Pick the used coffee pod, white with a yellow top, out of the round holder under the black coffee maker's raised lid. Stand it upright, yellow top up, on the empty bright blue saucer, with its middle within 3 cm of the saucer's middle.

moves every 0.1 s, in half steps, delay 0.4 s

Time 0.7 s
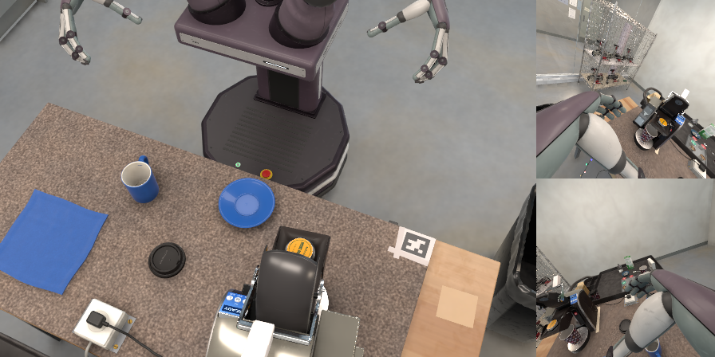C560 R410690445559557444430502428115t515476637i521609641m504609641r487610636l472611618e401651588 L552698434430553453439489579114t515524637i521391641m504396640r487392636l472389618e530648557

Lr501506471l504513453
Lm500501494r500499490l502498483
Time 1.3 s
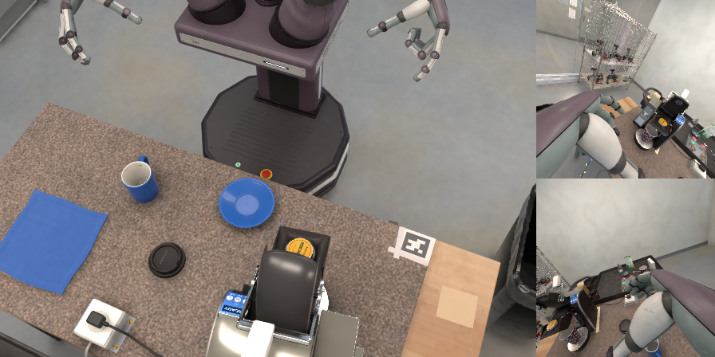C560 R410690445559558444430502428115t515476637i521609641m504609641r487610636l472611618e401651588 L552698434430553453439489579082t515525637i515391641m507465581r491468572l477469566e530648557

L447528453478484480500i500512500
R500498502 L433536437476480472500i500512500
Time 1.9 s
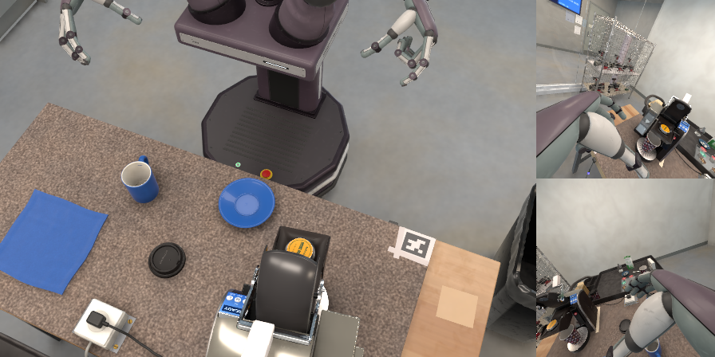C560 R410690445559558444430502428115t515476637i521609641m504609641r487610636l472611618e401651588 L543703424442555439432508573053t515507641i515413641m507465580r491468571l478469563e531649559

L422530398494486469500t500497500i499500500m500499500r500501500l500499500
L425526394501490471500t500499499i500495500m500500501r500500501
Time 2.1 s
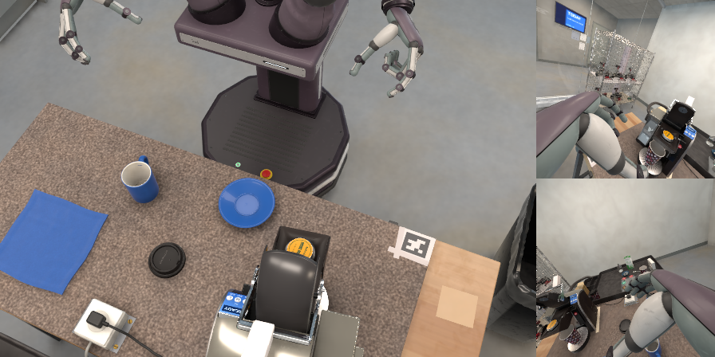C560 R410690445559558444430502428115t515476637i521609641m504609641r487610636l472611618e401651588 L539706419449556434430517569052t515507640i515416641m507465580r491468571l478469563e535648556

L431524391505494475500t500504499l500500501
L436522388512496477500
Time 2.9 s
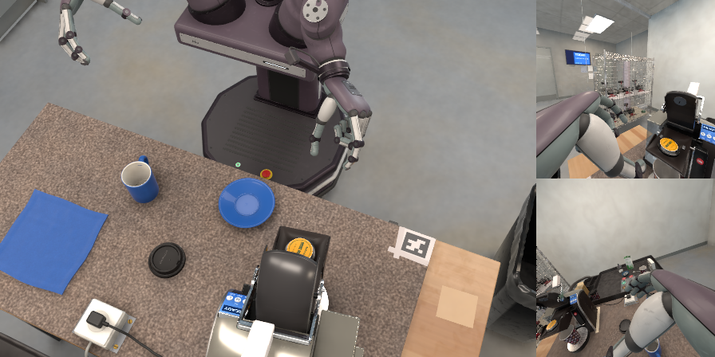C560 R410690445559558444430502428115t515476637i521609641m504609641r487610636l472611618e401651588 L516717381477572434432537564045t515500640i515416640m507465580r491468570l478468562e546649509

L470554404536516508500
L476556423532516510500
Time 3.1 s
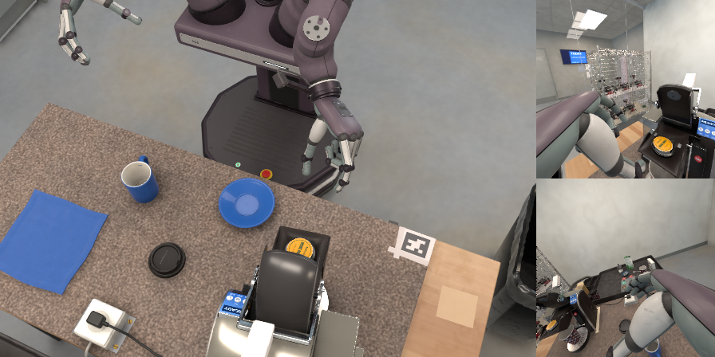C560 R410690445559558444430502428115t515476637i521609641m504609641r487610636l472611618e401651588 L512720371477578441435533569045t515500640i515416640m507465580r491468570l478468562e548653496

L483552440528514511500
L488542459522512510500
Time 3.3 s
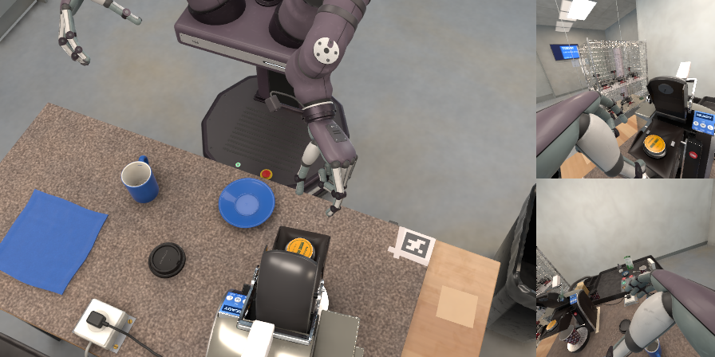C560 R410690445559558444430502428115t515476637i521609641m504609641r487610636l472611618e401651588 L508724361476584452438524574045t515500640i515416640m507465580r491468570l478468562e549660484

L493530473516508509500
L497518486
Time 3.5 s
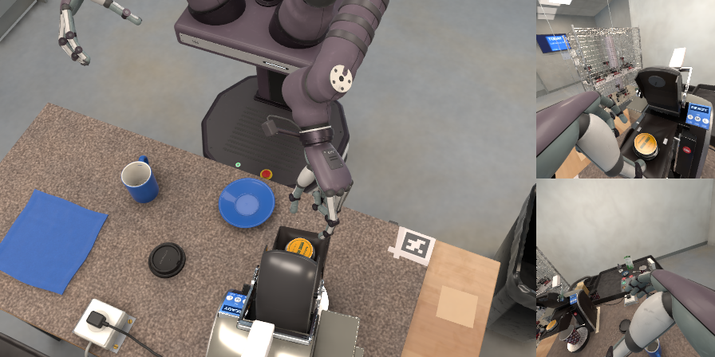C560 R410690445559558444430502428115t515476637i521609641m504609641r487610636l472611618e401651588 L506730354471588463441514579045t515500640i515416640m507465580r491468570l478468562e550667475

L497506494503502504500
hold
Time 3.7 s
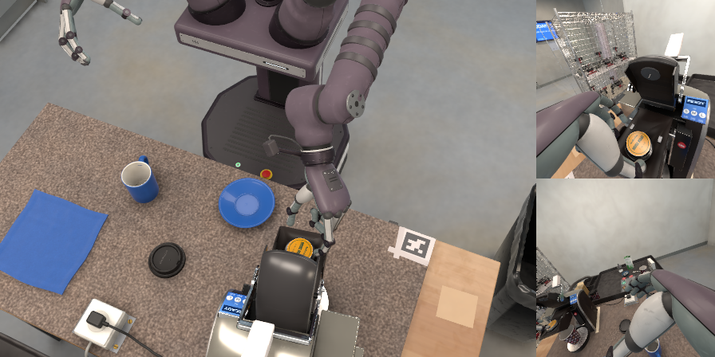C560 R410690445559558444430502428115t515476637i521609641m504609641r487610636l472611618e401651588 L504734350467590471443506582045t515500640i515416640m507465580r491468570l478468562e551673469

hold
hold
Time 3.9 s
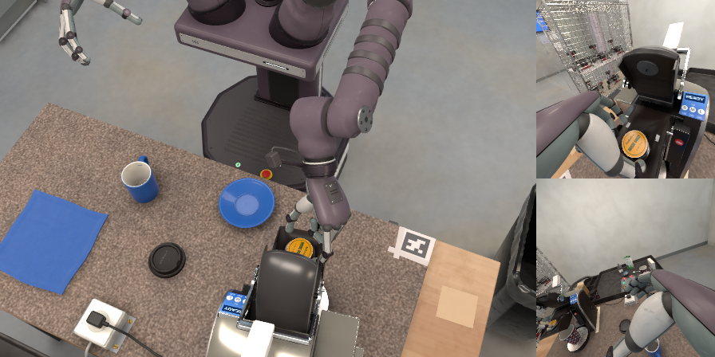C560 R410690445559558444430502428115t515476637i521609641m504609641r487610636l472611618e401651588 L504737349465590475445502583045t515500640i515416640m507465580r491468570l478468562e552677466

hold
hold
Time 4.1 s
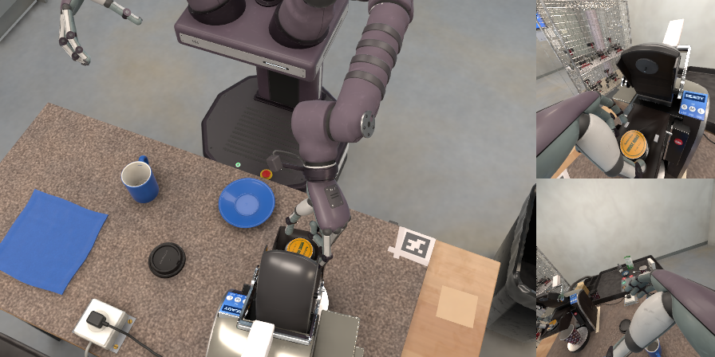C560 R410690445559558444430502428115t515476637i521609641m504609641r487610636l472611618e401651588 L503737348464590475445501584045t515500640i515416640m507465580r491468570l478468562e552677465

L501496504
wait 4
L496500503
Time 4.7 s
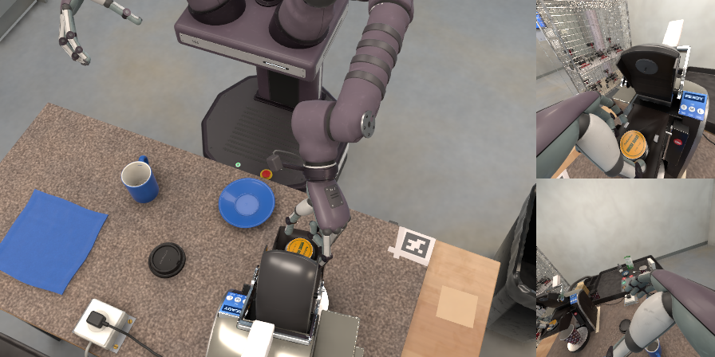C560 R410690445559558444430502428115t515476637i521609641m504609641r487610636l472611618e401651588 L504737349464590475445501584045t515500640i515416640m507465580r491468570l478468562e552677466

L496504503
L495508505
L497508505
L496510503
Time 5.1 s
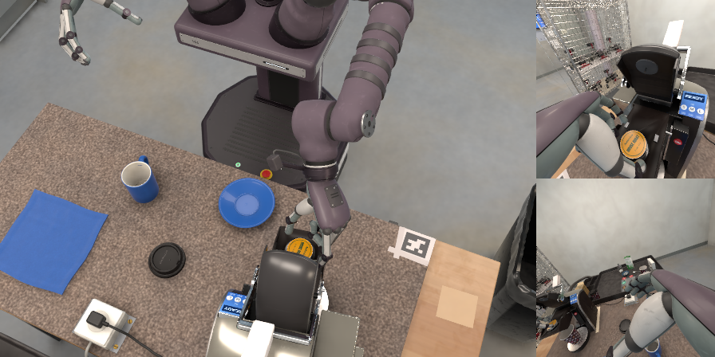C560 R410690445559558444430502428115t515476637i521609641m504609641r487610636l472611618e401651588 L503737349464590475445501583045t515500640i515416640m507465580r491468570l478468562e552677466

L498510502
L498512502
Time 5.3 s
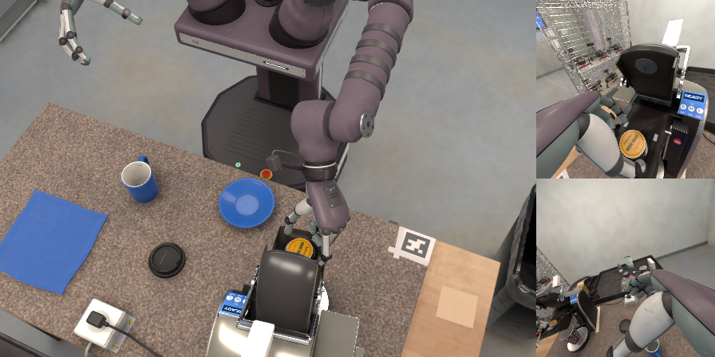C560 R410690445559558444430502428115t515476637i521609641m504609641r487610636l472611618e401651588 L503738349464590475445501583045t515500640i515416640m507465580r491468570l478468562e552677465

L500512502
L500512502
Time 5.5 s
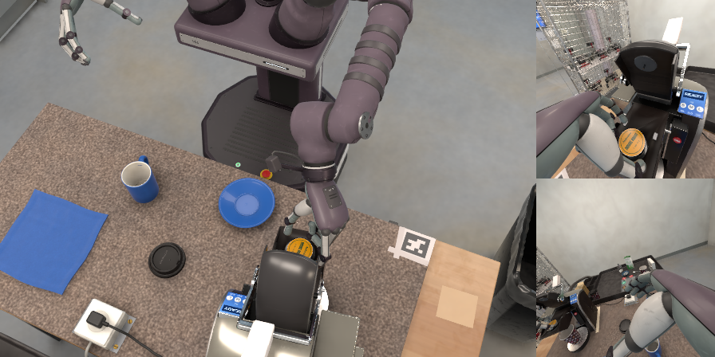C560 R410690445559558444430502428115t515476637i521609641m504609641r487610636l472611618e401651588 L503738349464590475445501583045t515500640i515416640m507465580r491468570l478468562e552677465

L501512504
L501510504
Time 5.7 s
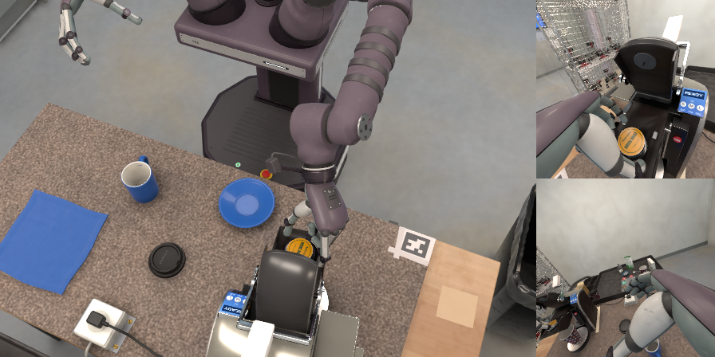C560 R410690445559558444430502428115t515476637i521609641m504609641r487610636l472611618e401651588 L503740349464590475445501584045t515500640i515416640m507465580r491468570l478468562e552677465

L500510502
L500510502
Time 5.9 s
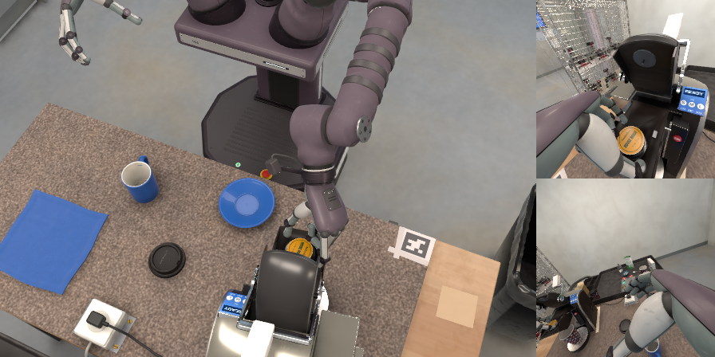C560 R410690445559558444430502428115t515476637i521609641m504609641r487610636l472611618e401651588 L503741349464590475445501584045t515500640i515416640m507465580r491468570l478468562e552678465

L500498502
Lt499499500
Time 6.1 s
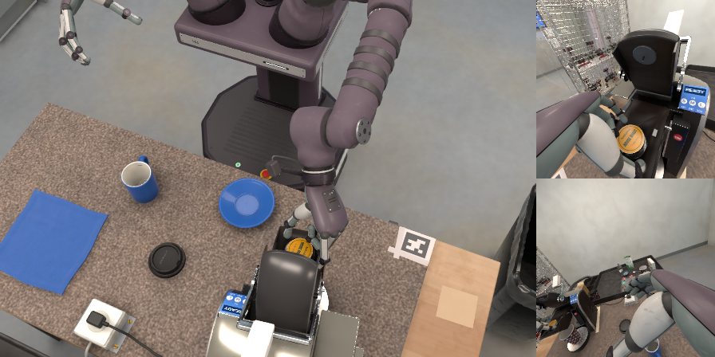C560 R410690445559558444430502428115t515476637i521609641m504609641r487610636l472611618e401651588 L503742349464590475445501584045t515500640i515416640m507465580r491468570l478468562e552678465

hold
Lt498499500
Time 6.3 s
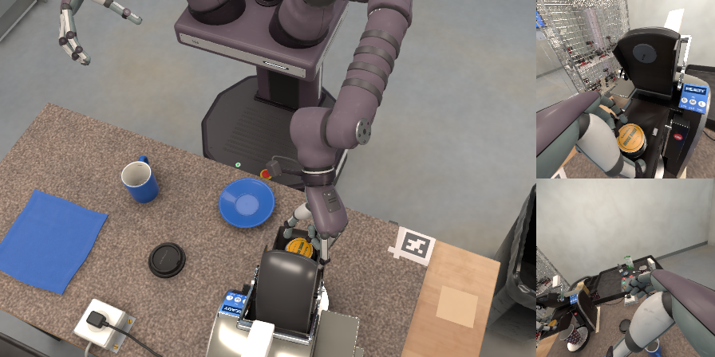C560 R410690445559558444430502428115t515476637i521609641m504609641r487610636l472611618e401651588 L503742349464590475445501584045t516500640i515416640m507465580r491468570l478468562e552678465

hold
hold
